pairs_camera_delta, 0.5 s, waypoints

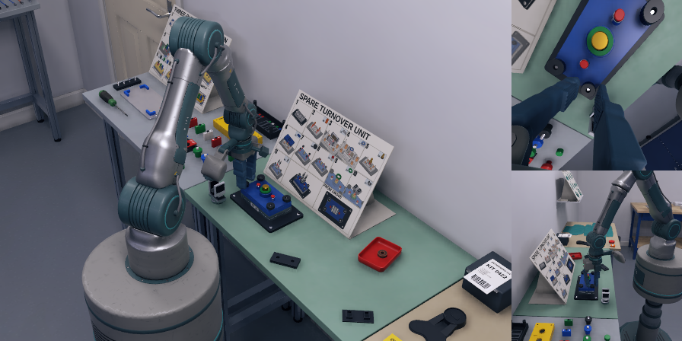R -41 40 2149, 2 81 58, -55 50 -67, 29. Base. Camera 2218, -2 -81 -58

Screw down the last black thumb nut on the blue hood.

position x=+13 y=+7 z=+6 rotation rx=-1.4 ry=-45.5 rz=-32.5 | base forward=+0 left=+0 turn_left=+0.0
